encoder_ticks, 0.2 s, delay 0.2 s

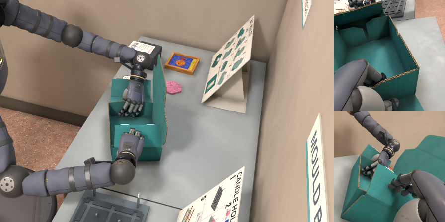R joints 23 39 -3 79 107 -84 -74, 529 -276 851, 15 54 -83, 22 80 56, 88, tips 15 -5 124, 21 98 126, 4 99 125, -12 99 122, -28 99 105. L joints 60 12 -60 51 100 -82 -52, 542 8 785, -40 -8 -91, -6 100 -6, 0, tips 16 -39 124, 21 -52 125, 4 -52 125, -12 -50 121, -27 -67 109. Torso joints 630. Base. Camera 375 -1282 1838, 21 76 -62, 98 -18 11
2311,2491,2014,2949,3261,1089,1201,88,15,-5,124,21,98,126,4,99,125,-12,99,122,-28,99,105,2731,2187,1361,2627,3185,1116,1458,0,16,-39,124,21,-52,125,4,-52,125,-12,-50,121,-27,-67,109,630,0,0,2048

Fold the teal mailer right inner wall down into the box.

2306,2475,2016,2940,3268,1095,1187,88,15,-5,124,21,98,126,4,98,125,-12,99,122,-28,99,106,2728,2180,1359,2605,3187,1111,1455,0,17,-56,118,21,-49,124,4,-47,123,-11,-43,117,-26,-66,109,629,0,0,2048
